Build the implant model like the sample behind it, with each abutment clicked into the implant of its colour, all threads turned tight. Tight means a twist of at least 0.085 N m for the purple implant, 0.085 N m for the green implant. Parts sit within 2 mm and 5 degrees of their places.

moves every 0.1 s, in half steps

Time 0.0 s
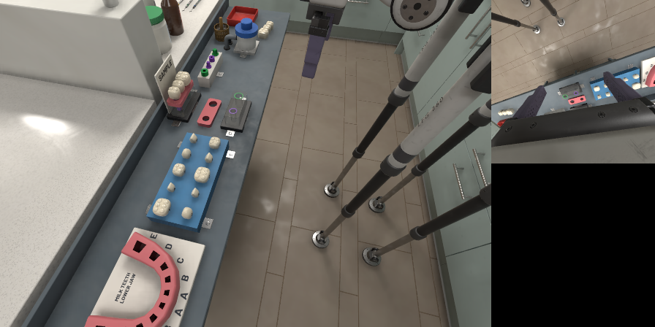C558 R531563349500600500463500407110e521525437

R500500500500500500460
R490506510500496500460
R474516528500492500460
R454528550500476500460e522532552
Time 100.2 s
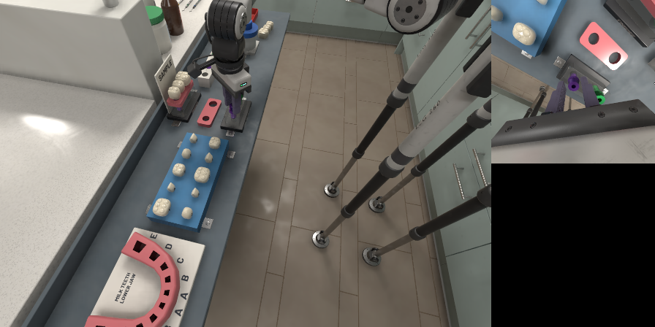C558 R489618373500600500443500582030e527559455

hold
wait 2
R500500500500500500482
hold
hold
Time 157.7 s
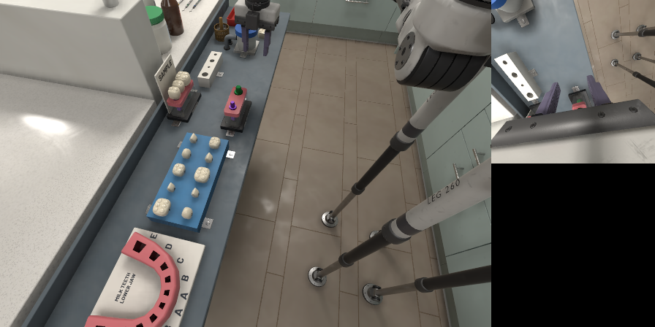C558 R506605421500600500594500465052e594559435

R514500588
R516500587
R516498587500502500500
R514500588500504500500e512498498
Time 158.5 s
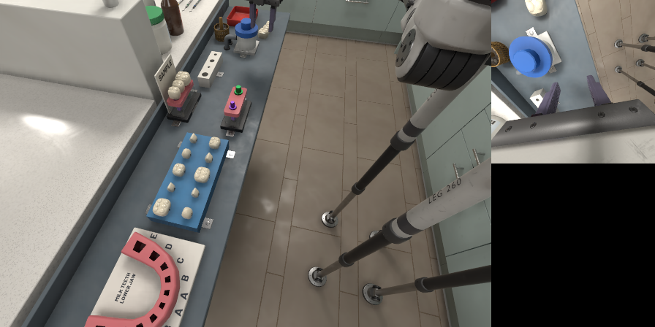C558 R511605452500600500592500461052e600559434

hold
hold
hold
R507500533
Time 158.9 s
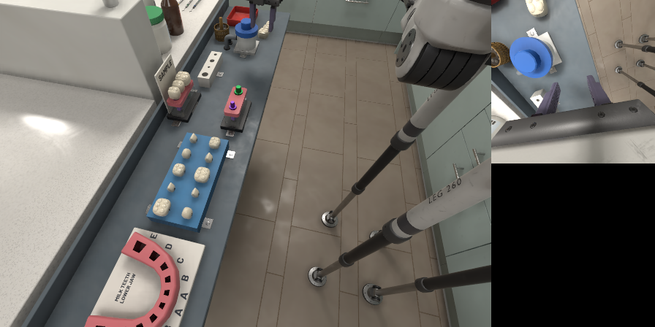C558 R511605452500600500592500461052e600559434

R512498568500502500500
R515500590
R514500588500502500500
R514500588500502500500
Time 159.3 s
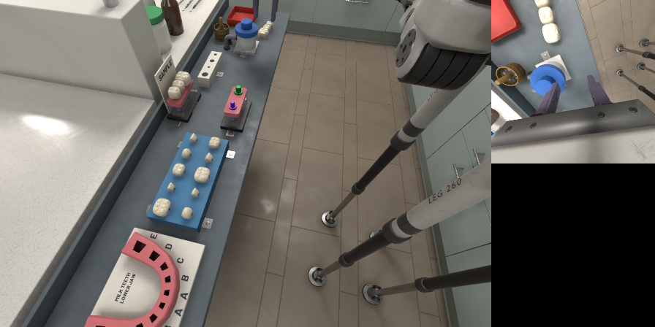C558 R514605469500600500592500460052e598559434

R514500588
R514500588502504499500
R514500588
R514500588
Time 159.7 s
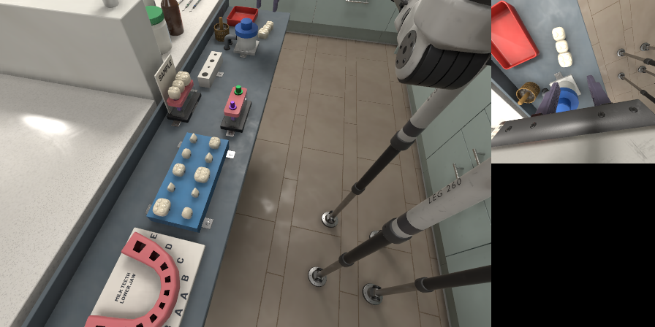C558 R517605487500600500591500458052e592559435

R515508585
R510532565
R506558540e480512502
R501578518e494520501
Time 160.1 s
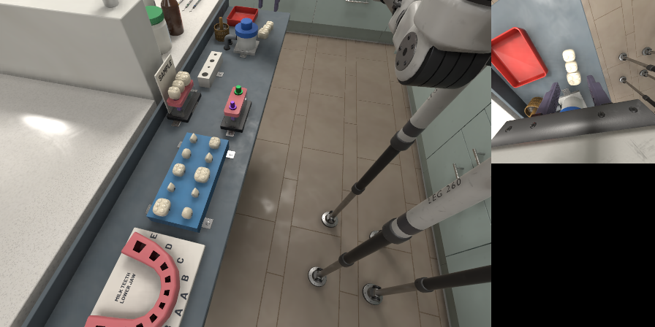C558 R519613498500600500591500458052e584560435

R499584507
R498584501
R498576501
R500562500
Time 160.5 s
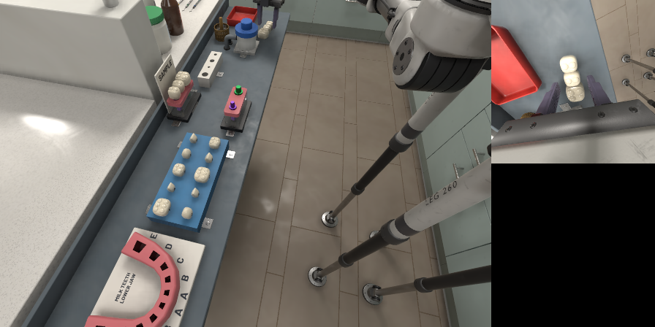C558 R519629499500600500591500458052e584567435

R500542500
R500520500
R500508500
hold
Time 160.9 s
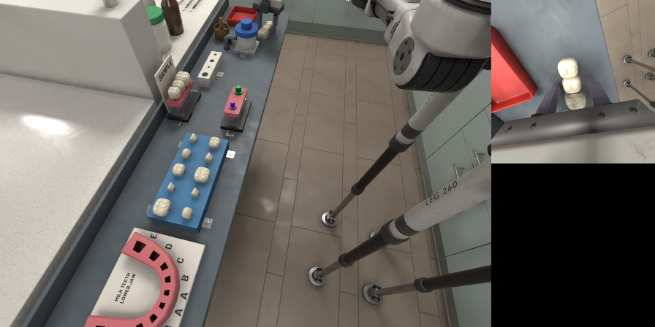C558 R519633499500600501591500458052e584570435

R500500500498500501500
hold
hold
hold
R499500498500500500471
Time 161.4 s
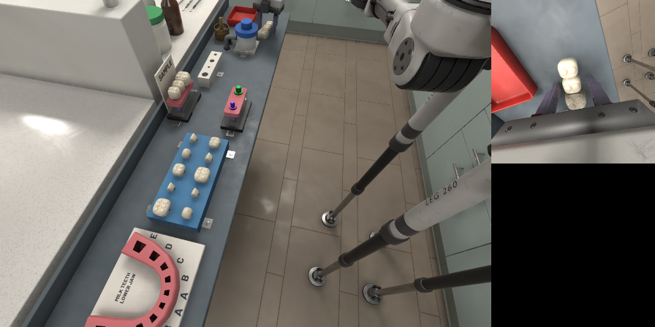C558 R519633499500600500591500458052e584570435

hold
R500500500
hold
hold
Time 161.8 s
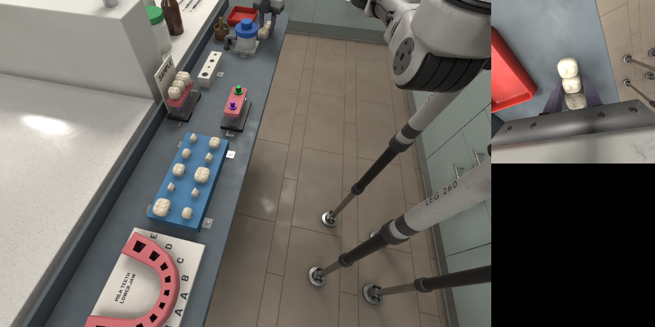C558 R519633499500600500591500458031e584570435

hold
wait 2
R500486500
R500460500500500500490
R501428497500508500500
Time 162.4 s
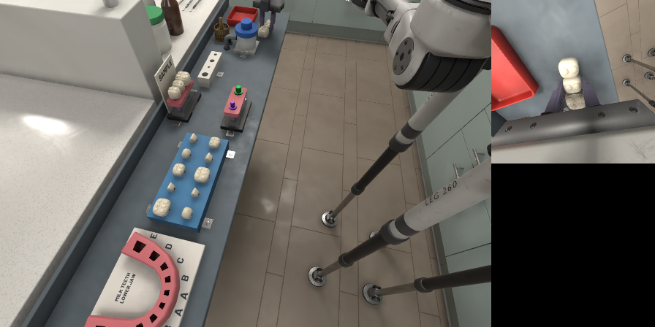C558 R519631499500600500591500458030e584569435

R501404493500520500500
R498392483500536500500
R492392468500556500500
R488410445500570500500e526452497
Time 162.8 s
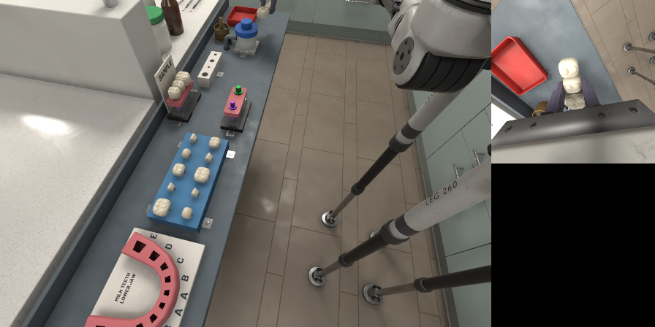C558 R518610495500600500579501438030e586561435

R481438419499576498500e532464496
R479468400497576499500e535480497
R475484391498578501500
R475500388498578501500
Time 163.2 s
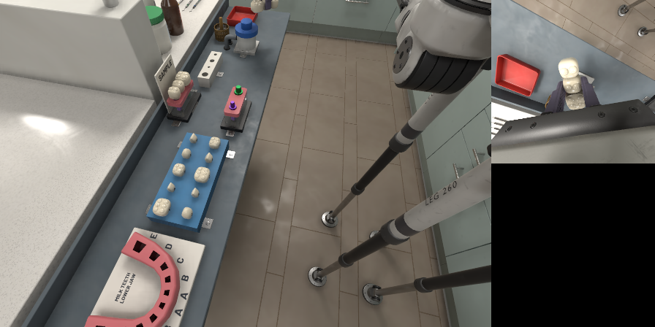C558 R514601477500600501537501407030e593556435

R473502387498578501500e521508497
R473502387496578502500e511502499
R475502386496578502500e506498499
R475504386497578499500e496500500
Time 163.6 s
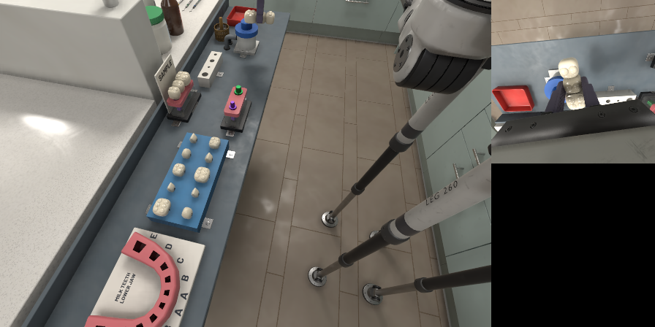C558 R509601458499600501491501400030e597556434

R473500387497578499500e488500502
R472502386498578501500e483496502
R473500387498580501500e479490503
R473502387498580501500e470488503
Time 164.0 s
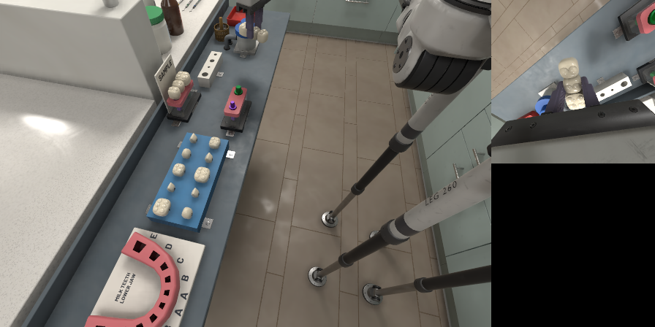C558 R504601433500600501436501423030e594555434

R473500387498578501500e461488503
R473502387498578501500e454486503
R475500386498578501500e451484502
R475500388498578501500e443482499
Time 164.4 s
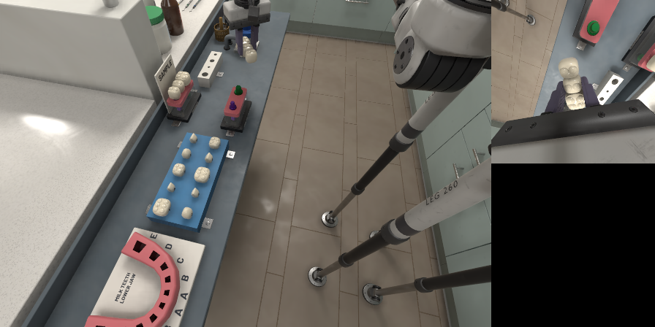C558 R498602410500600501406500467030e585552435

R474500389498578501500e436476496
R475506391498572501500
R474516394498558501500
R480528413498540501500
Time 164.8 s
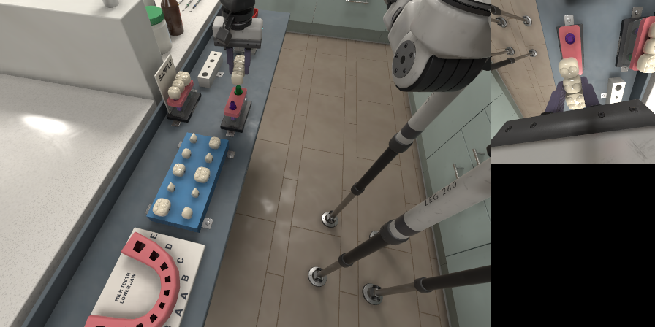C558 R493603388500600501401500514030e572548434

R486538444498522501500
R494534476
R498520492
hold
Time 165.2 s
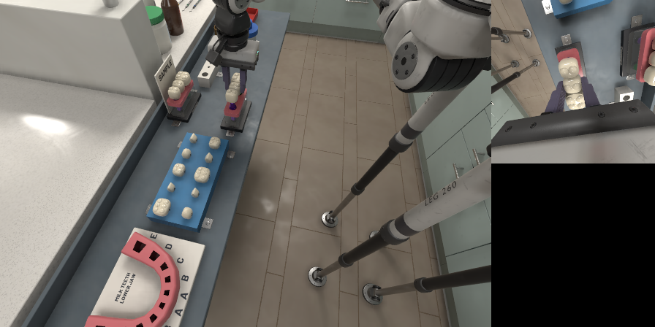C558 R491609381500600500403500524030e566551433

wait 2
R500498500
R500500500
R501508502
R500516504500498500500
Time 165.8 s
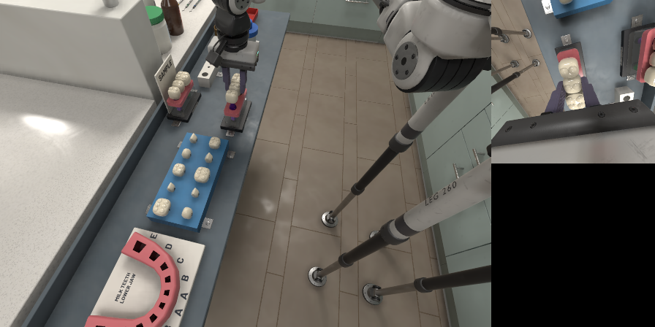C558 R491610381499600500403499523030e566551433

R499520503500496500500e498504501
R498522501500496500500
R500522500
R500520500500498500500
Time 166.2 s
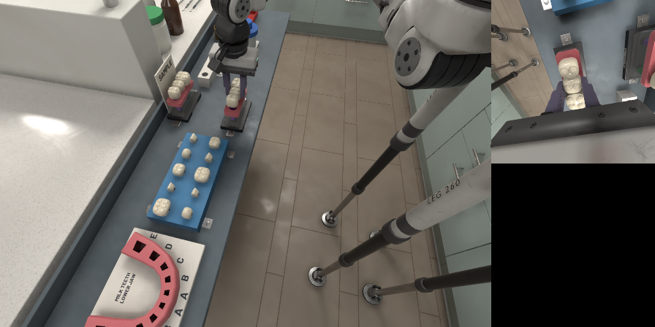C558 R491614381500600500402500521030e565553434

R500510500
hold
hold
R500504500500500500522
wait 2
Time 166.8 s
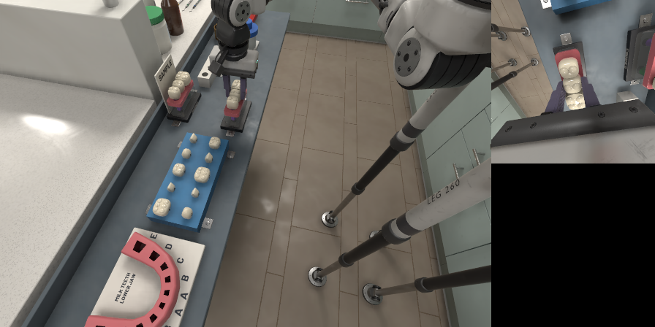C558 R491615381500600500402500521030e565553434

hold
hold
hold
R500484500
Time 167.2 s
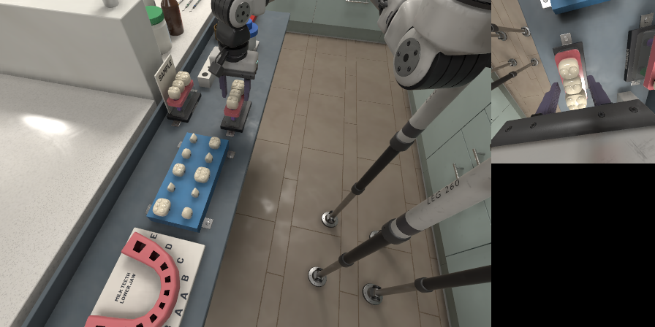C558 R491616381500600500402500521052e565554434

R500460500
R500434500
R500418500e502456495
R502420499e501454493
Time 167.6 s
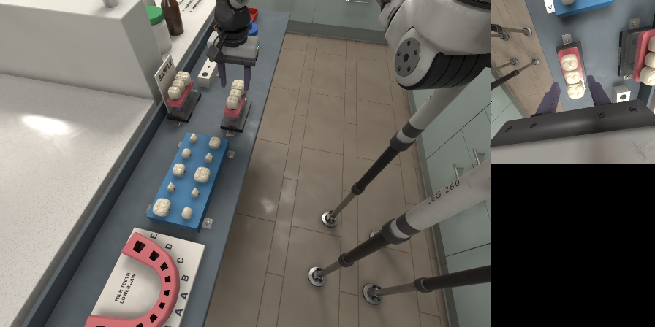C558 R491604381499600500402499521052e566548433

R502432499
R500454500
R500478500
hold
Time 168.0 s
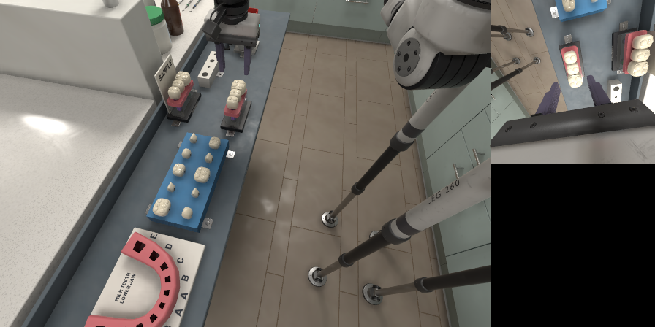C558 R491594381499600500402499521052e566543433

R500500500
hold
hold
hold
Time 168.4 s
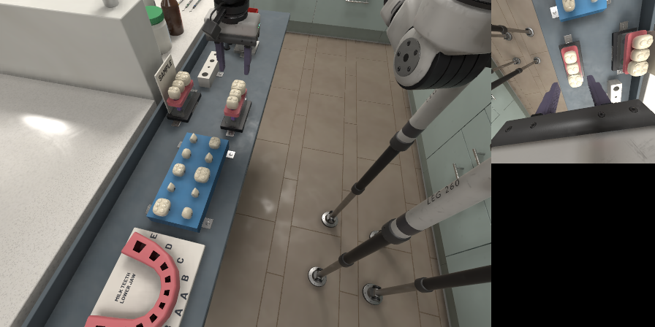C558 R491594381500600500402500521052e566543433

hold
hold
hold
hold
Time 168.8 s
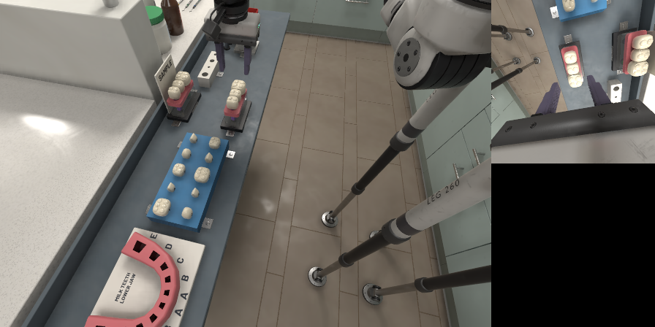C558 R491594381500600500402500521052e566543433

done
